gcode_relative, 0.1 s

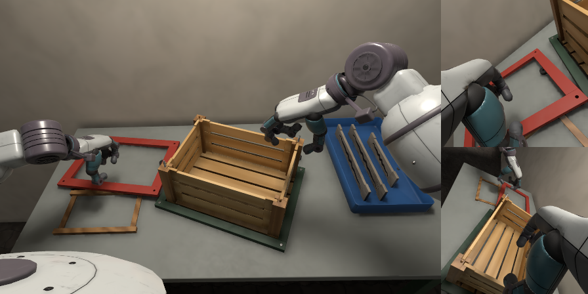R 692 -147 282, 1 0 -100, 3 100 0, 35, tips 23 20 140, 23 97 142, 9 54 93. L 581 365 116, -1 -3 -100, -98 -18 2, 26, tips 24 -26 133, 25 -91 136, 9 -54 93. Base. Camera 191 -175 764, 65 27 -71, 36 -93 -3

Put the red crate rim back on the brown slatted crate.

T1 G91 G1 X0.0 Y0.0 Z0.0 A0.0 B0.0 C0.0 S35.7
T2 G91 G1 X-0.9 Y9.8 Z-14.3 A-0.1 B0.2 C0.1 S26.4
